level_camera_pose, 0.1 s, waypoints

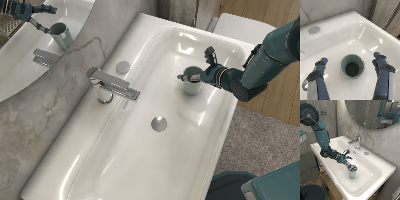R 107 647 452, -47 58 67, 82 0 58, 104, tips 0 -59 123, 10 59 123, -10 59 123. Camera 798, -6 89 46, 100 7 0
R527662363453558567582500558104t500500500i500500500m500500500

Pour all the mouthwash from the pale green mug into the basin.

R527667364452557567581500558096t500504500i500495500m500496500
